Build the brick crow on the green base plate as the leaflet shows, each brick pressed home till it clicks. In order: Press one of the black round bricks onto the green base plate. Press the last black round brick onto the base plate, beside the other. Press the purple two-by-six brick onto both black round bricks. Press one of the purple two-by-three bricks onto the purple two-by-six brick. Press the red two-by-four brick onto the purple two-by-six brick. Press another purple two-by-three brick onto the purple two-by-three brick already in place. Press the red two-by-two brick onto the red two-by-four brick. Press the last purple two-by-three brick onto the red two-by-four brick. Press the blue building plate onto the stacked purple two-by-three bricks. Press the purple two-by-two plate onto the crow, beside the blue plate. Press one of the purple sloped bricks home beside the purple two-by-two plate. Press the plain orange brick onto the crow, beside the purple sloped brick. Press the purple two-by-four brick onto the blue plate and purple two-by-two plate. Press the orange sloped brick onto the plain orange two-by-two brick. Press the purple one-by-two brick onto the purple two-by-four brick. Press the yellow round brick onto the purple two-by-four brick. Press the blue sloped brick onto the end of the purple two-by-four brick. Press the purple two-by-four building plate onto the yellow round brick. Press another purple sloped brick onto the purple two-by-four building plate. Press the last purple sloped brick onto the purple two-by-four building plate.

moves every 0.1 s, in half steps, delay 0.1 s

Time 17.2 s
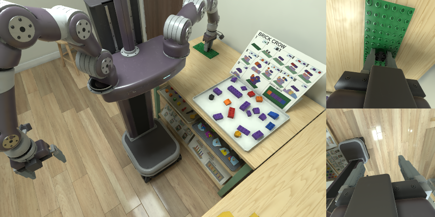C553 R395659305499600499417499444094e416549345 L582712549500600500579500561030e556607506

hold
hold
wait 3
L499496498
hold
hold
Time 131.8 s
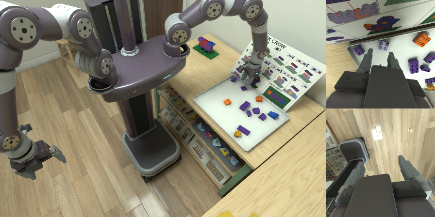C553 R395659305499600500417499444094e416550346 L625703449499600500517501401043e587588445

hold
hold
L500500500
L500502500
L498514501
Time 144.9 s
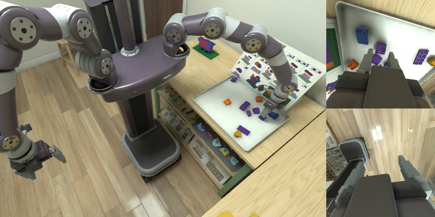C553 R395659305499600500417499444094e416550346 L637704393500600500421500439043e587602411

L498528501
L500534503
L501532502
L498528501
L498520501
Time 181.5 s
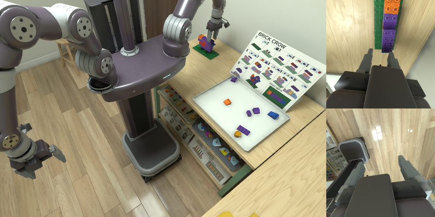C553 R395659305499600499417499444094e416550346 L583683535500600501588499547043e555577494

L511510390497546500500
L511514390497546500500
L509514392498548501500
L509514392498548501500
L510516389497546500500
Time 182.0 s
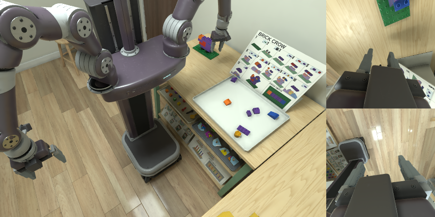C553 R395659305499600499417499444094e416550346 L586686506500600501600500507043e560569481

L511518390499546498500
L509518392499546498500
L509520392497546500500
L511522393497546500500
L511524393500546500500
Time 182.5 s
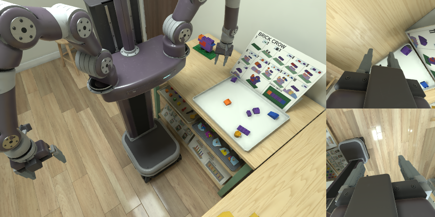C553 R395659305499600499417499444094e416550346 L588690480500600501595500470043e567568466

L511524393500546500500
L511526393497546500500
L511526393497546500500
L511526393497546500500
L509524394497546500500
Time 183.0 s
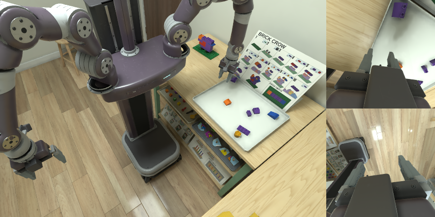C553 R395659305499600499417499444094e416550346 L591697450500600501572501430043e575572447

L509524397499544498500
L509522403499542498500
L507518420497534500500
L506514439497524500500
L503508466499514498500
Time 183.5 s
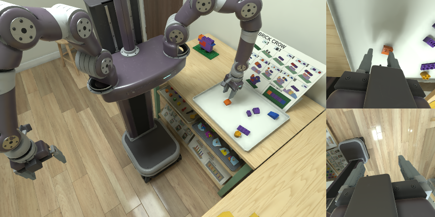C553 R395659305499600500417499444094e416550346 L593703424500600501541501409043e577578427

L502502487499506498500
hold
L500500500
hold
hold
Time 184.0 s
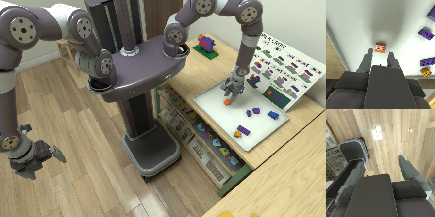C553 R395659305499600500417499444094e416550346 L593704420500600500535500406043e577579424

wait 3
L500498503
hold
hold
L498500501
hold
L498508501
L500520503
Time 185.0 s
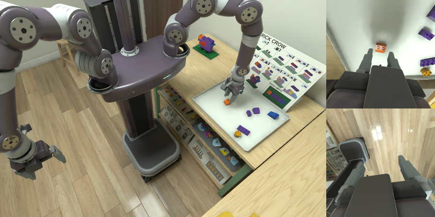C553 R395659305499600500417499444094e416550346 L593704420500600500535500406043e577579424

L500530503
L498534501500498500500
L498530501
L498524501
L498514501
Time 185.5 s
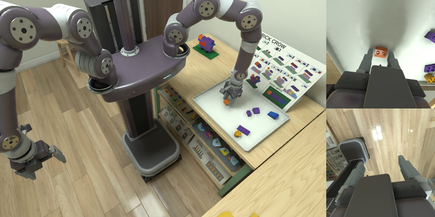C553 R395659305499600500417499444094e416550346 L593712420500600500536500407043e580586423

L498506501
hold
hold
hold
L501498502500500500460
L501498502500500500460
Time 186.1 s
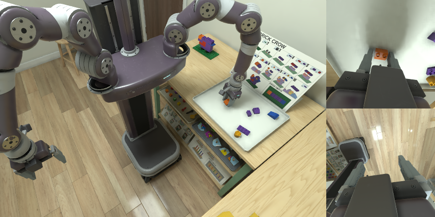C553 R395659305499600500417499444094e416550346 L593714420500600500536500407043e580588423

L498498501500500500460
hold
hold
hold
L500500500500500500469
hold
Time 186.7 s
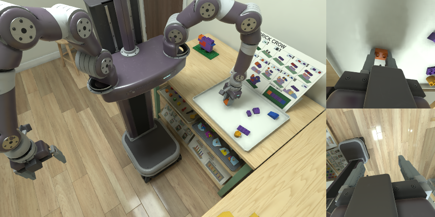C553 R395659305499600500417499444094e416550346 L593714420500600500536500407031e580588423

hold
hold
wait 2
L500476503
L498452510500498500500
L493442535500488500500
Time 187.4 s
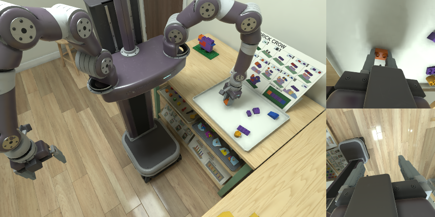C553 R395659305499600500417499444094e416550346 L593712420500600500536500407031e580587423

L487448564500476500500
L485456590498466501500
L482464605500460503500
L482470611501458502500
L479472610503458500500
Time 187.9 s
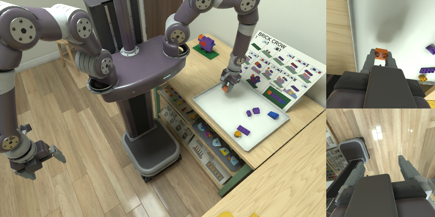C553 R395659305499600500417499444094e416550346 L591700437500600499556499417031e576574438

L479470610503458500500
L479470613501458502500
L480470612501458502500
L480470612501458502500
L480470612501456502500
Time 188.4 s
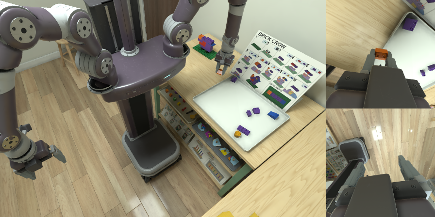C553 R395659305499600500417499444094e416550346 L586692466500600499583499444031e569568460

L480472612501456502500
L480474612503458500500
L480474612503458500500
L479476613501458502500
L479476613501458502500
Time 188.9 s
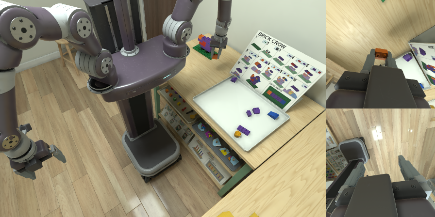C553 R395659305499600499417499444094e416550346 L581685495501600499598499479031e559565476

L480480615503456500500
L482484614503456500500
L479492613501456502500
L479498613501456502500
L480502615503456500500
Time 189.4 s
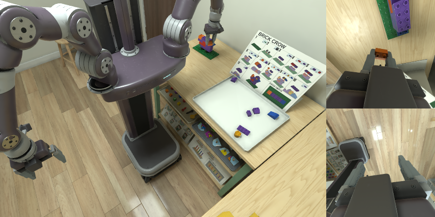C553 R395659305499600500417499444094e416550346 L576681525500600499598500518031e551569490

L480506615503458500500
L479508610503458500500
L481508604503460500500
L485508584503468500500
L488510560503476500500
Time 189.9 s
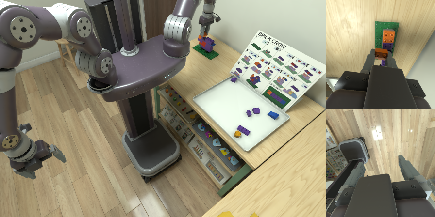C553 R395659305499600499417499444094e416550346 L571682554500600499584500554031e547584504

L493506532
L498502510
hold
L500500497
hold
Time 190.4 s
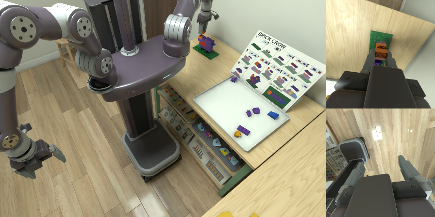C553 R395659305499600499417499444094e416550346 L570684562500600500578500562031e545591508

hold
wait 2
L502498496
hold
L502496496
L500496497500498500500
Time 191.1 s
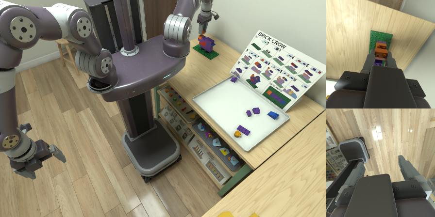C553 R395659305499600499417499444094e416550346 L570684562500600500578500562031e546591508

hold
hold
L499506498
L499512498
L500514497
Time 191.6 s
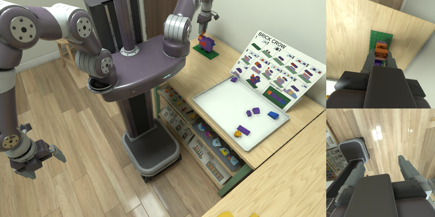C553 R395659305499600499417499444094e416550346 L570685562500600500578500563031e546591508

L500514497
L500512497
L499508498
hold
hold
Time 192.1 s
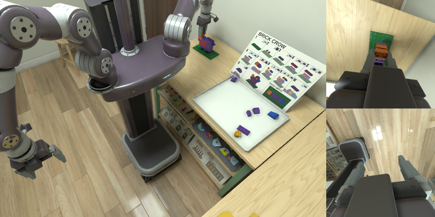C553 R395659305499600499417499444094e416550346 L570688562500600500578500563031e546594508

L502500499
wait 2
L500504497
L500510497
L500514497
L500516497
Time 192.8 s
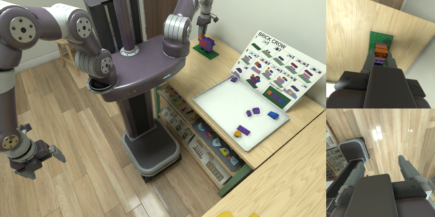C553 R395659305499600499417499444094e416550346 L570688562500600500578500563031e546594508

L500516497
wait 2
L500506497
L500500497
L499498498
hold
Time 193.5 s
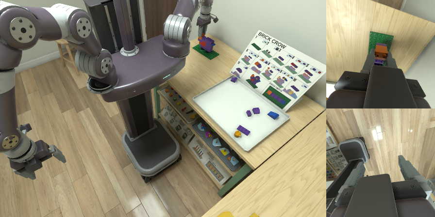C553 R395659305499600499417499444094e416550346 L570689562500600500578500563031e546595508

hold
L500498497
L500498497500500500512
hold
hold
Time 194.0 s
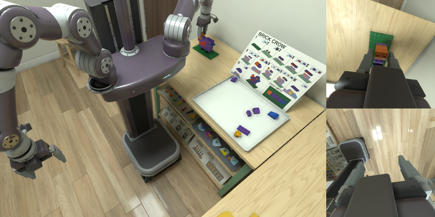C553 R395659305499600499417499444094e416550346 L569689562500600500578500563043e546595508

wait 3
L500476497
L503454492500502500500
L511450464500504500500
L521464432500508500500
L528480407498510501500
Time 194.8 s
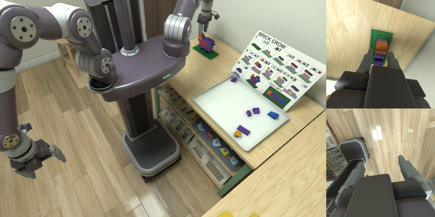C553 R395659305499600499417499444094e416550346 L570682559500600500579500562043e546587506

L534494392498510501500
L535504388498512501500
L535508388500512500500
L534510389498512501500
L532512388497512500500
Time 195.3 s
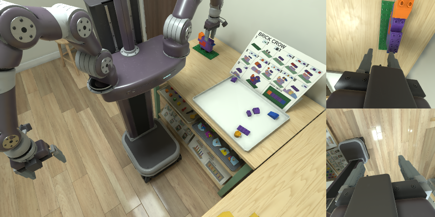C553 R395659305499600499417499444094e416550346 L578681535500600501584500555043e552573493

L534512389497512500500
L534514389499512498500
L534514389499512498500
L534514389498512501500
L534514389498512501500
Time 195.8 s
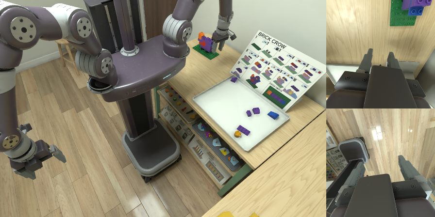C553 R395659305499600499417499444094e416550346 L587684504500600501590499544043e561568479

L534516389499512498500
L534516389497512500500
L535516391497512500500
L532520390499512498500
L532522390499510498500
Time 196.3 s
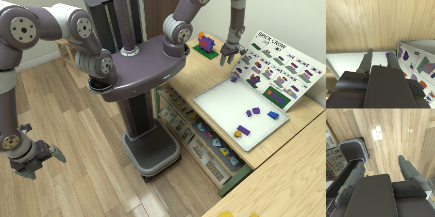C553 R395659305499600499417499444094e416550346 L596689475499600501594500534043e570568463

L534522392497510500500
L534522392497512500500
L535520391499512498500
L535520391499512498500
L534520392497512500500
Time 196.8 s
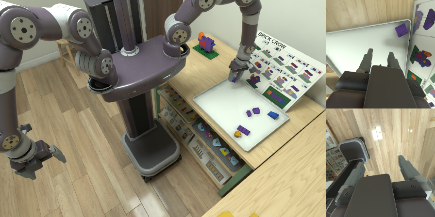C553 R395659305499600499417499444094e416550346 L605694446500600501597500525043e578573443

L534522392497512500500
L534522392499512498500
L535520391499512498500
L533520395497512500500
L531520402497510500500
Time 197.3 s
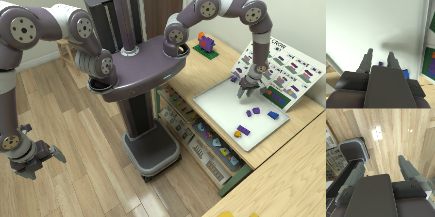C553 R395659305499600500417499444094e416550346 L614700418499600501599500514043e582581424

L526516420497508497500
L517510440497506497500
L508504467497504500500
L504502486
hold
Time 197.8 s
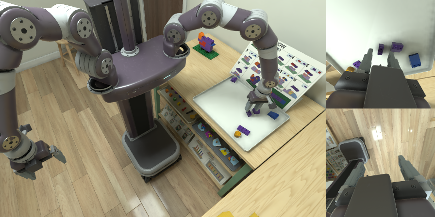C553 R395659305499600500417499444094e416550346 L619704399500600501600500508043e583589413

hold
hold
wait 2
L498498504
hold
L498498504
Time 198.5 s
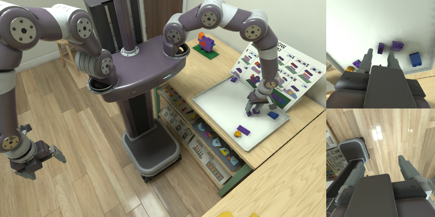C553 R395659305499600500417499444094e416550346 L619704399500600500600500508043e583589413

hold
hold
L498504501500500500485
L497508503500498500500
L498506501
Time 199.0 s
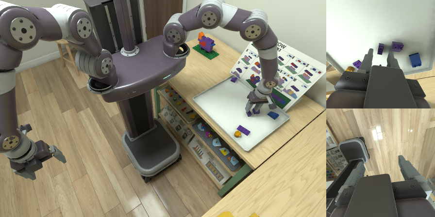C553 R395659305499600500417499444094e416550346 L619704399500600500600500508028e583589413

L498502501
hold
L498500501
L498510501
L498522501
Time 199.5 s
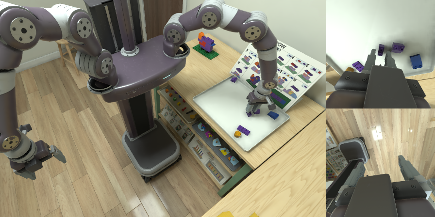C553 R395659305499600500417499444094e416550346 L619706399500600500600500508028e583590413

L498528501
L500526503
L500522503
L498516501
hold
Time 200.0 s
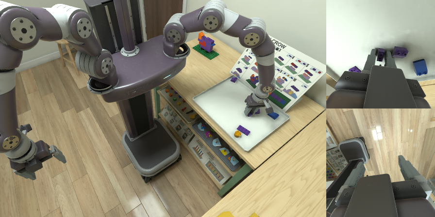C553 R395659305499600500417499444094e416550346 L619713399499600500600501508028e584596412

L500500500
hold
hold
L498498501500500500472
hold
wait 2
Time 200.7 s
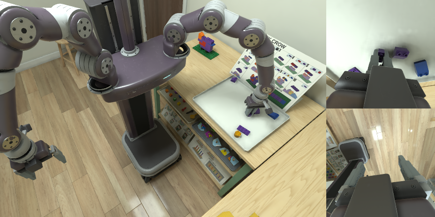C553 R395659305499600500417499444094e416550346 L619713399499600500600501508015e584597412

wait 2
L500476503
L498452510499502498500
L490444535500506500500
L481448564501512502500
L474460589501516502500
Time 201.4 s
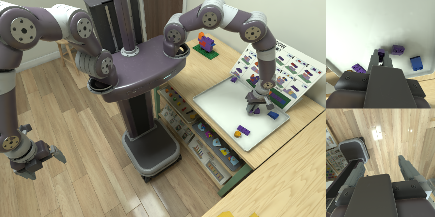C553 R395659305499600500417499444094e416550346 L618706402500600500600500506015e583590414

L471470604500518500500
L468476610501520502500
L466476611501520502500
L468476610501520502500
L469476611501520502500
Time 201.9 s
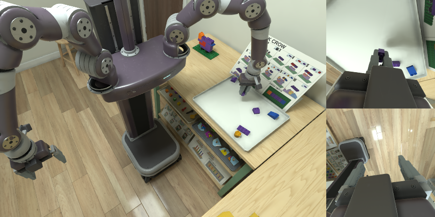C553 R395659305499600500417499444094e416550346 L612698425501600499600499492015e581578431

L469476611501520502500
L468476612501520502500
L466476611503520500500
L468476610503520500500
L468478610501522502500
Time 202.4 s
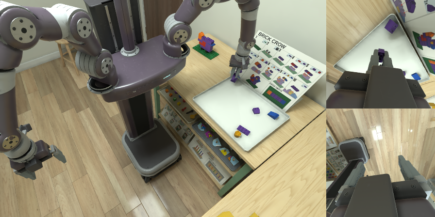C553 R395659305499600500417499444094e416550346 L604691457501600499596499472015e575571451

L469478611501522502500
L469480611501520502500
L469482611501520502500
L469484611501520502500
L468484612503520500500
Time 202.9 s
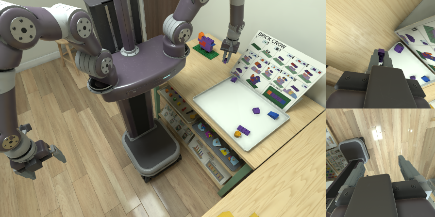C553 R395659305499600500417499444094e416550346 L596686485501600499589499454015e567567469

L468484612503520500500
L469484611503520500500
L469486611501520502500
L469486611501522502500
L468488612501522502500
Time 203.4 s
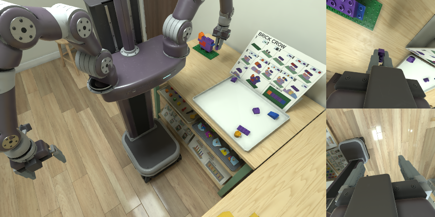C553 R395659305499600499417499444094e416550346 L589682511501600499580499440015e559569485

L469490611503520500500
L469492608503520500500
L470494603503520500500
L475498582503516500500
L483502560503510500500
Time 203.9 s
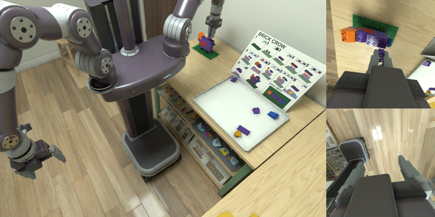C553 R395659305499600499417499444094e416550346 L580679543500600499566499425015e552578498

L492502533
L496502511
L500500500
hold
hold
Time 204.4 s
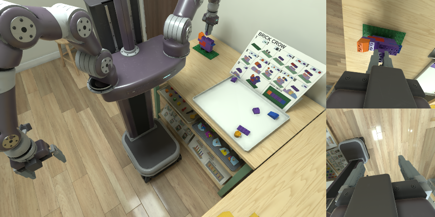C553 R395659305499600499417499444094e416550346 L578680551500600500563500422015e550583502

hold
hold
L500498497
L502498496
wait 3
L500508497
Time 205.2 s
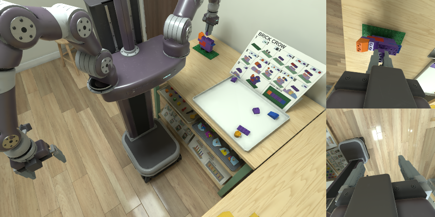C553 R395659305499600499417499444094e416550346 L578680551500600500563500422015e550583502

L500518497500502500500
L502524499
L502522499500500500500
L502516499
L500510497
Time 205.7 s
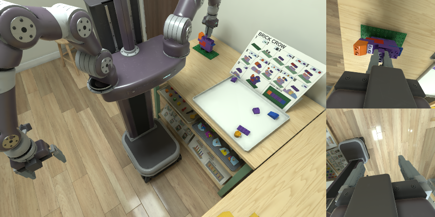C553 R395659305499600499417499444094e416550346 L578685551500600500562500422015e551586503

hold
hold
L500498497
L502494499
L500494500
L498496501
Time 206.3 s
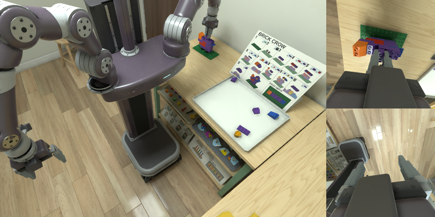C553 R395659305499600499417499444094e416550346 L579686551500600500562500422015e551587503

L497504500
L499510498
L500512497
L500516497
hold
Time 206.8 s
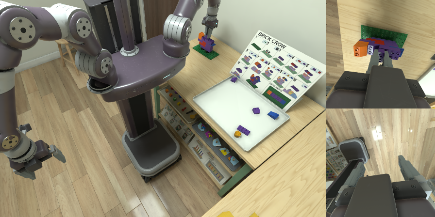C553 R395659305499600500417499444094e416550346 L578686551500600500562500422015e551588503

L500518497
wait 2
L500506497
L500496497
L502492496
L502494496
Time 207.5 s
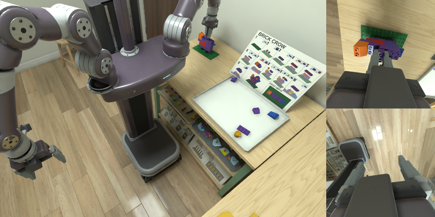C553 R395659305499600499417499444094e416550346 L578686551500600500562500422015e551587503

L499500496
L500506497
L502506499
hold
hold
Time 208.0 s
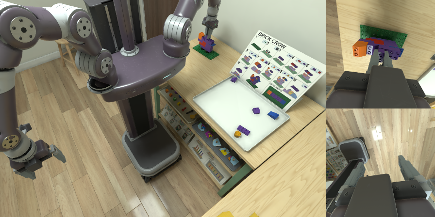C553 R395659305499600499417499444094e416550346 L579686551500600500562500422015e551587503

L499504498
L499508498
L502512499
hold
L500508497
hold
